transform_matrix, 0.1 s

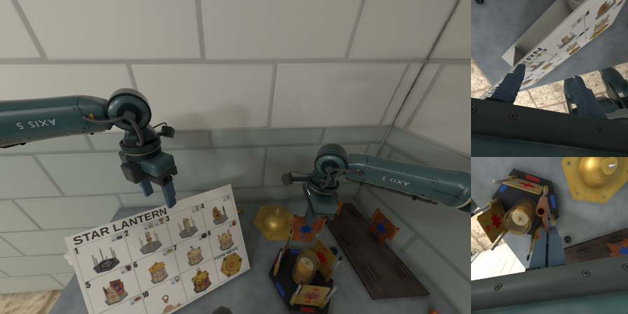R 414 -243 210, 0 0 -100, 99 -17 0, 1. L 414 157 333, 0 1 -100, -52 -85 -1, 68. Base. Camera 119 -6 621, 85 -6 -53, -7 -100 0
right matrix: 0.171 0.985 -0.001 0.414 0.985 -0.171 -0.001 -0.243 -0.001 0.000 -1.000 0.210; gripper: 0.001
left matrix: 0.853 -0.523 0.002 0.414 -0.523 -0.852 0.007 0.157 -0.002 -0.007 -1.000 0.333; gripper: 0.068
base: 0.000 0.000 0.000

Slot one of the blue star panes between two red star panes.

right matrix: 0.171 0.985 0.001 0.415 0.985 -0.171 0.000 -0.243 0.001 0.001 -1.000 0.205; gripper: 0.000
left matrix: 0.852 -0.523 0.002 0.414 -0.523 -0.852 0.007 0.158 -0.002 -0.007 -1.000 0.334
